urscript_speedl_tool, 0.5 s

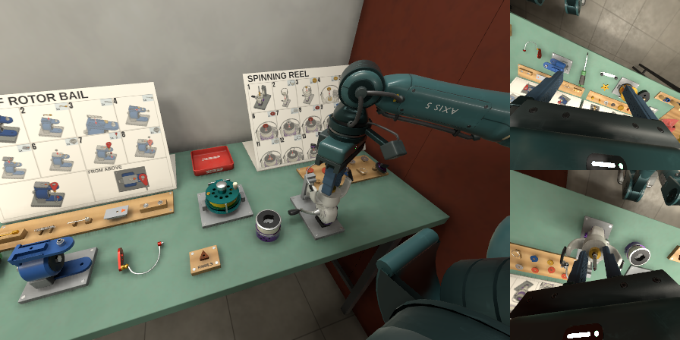R 165 313 347, 0 100 0, -68 0 -73, 28. L -489 88 43, 0 100 0, -88 0 -48, 110. Base. Head -29 38. Camera 442, 0 62 79, 100 0 0

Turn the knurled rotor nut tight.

speedl(in_tool([0.000, 0.000, 0.000, 0.00, 0.00, -0.02]), a=5) # right
rq_move(226) # right
speedl(in_tool([0.000, 0.000, 0.000, 0.00, 0.00, 0.00]), a=5) # left
rq_move(0) # left
set_base([0.000, 0.000, 0.000])
set_head([0.00, 0.00])
